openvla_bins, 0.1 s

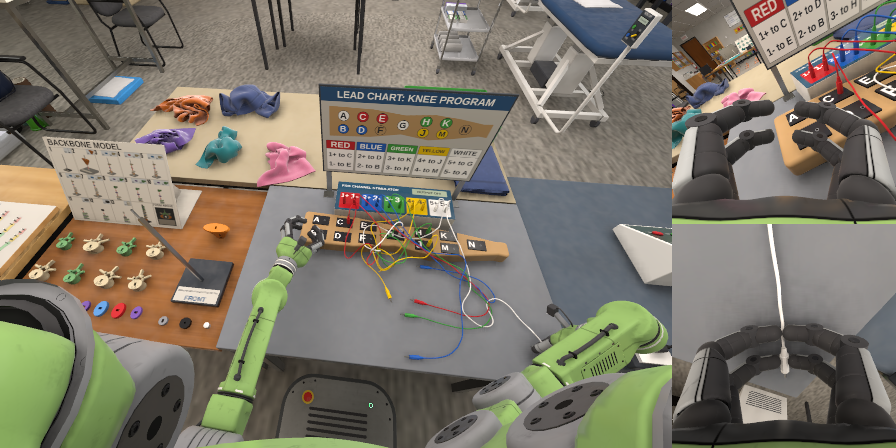R 562 341 719, 0 58 82, 92 -32 23, 0, tips 18 -9 129, 18 7 129, -18 12 129, -18 -11 129. L -83 4 807, 30 -66 69, 83 53 15, 19, tips 18 17 130, 18 -18 131, -18 -18 131, -18 18 131. Base. Camera 1543, 0 -58 -82

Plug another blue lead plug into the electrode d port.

128 128 128 128 128 128 47 128 128 128 128 129 128 128 128 128 128 128 128 128 128 128 128 128 128 38 128 128 128 128 128 128 128 128 128 128 128 128 128 128 128
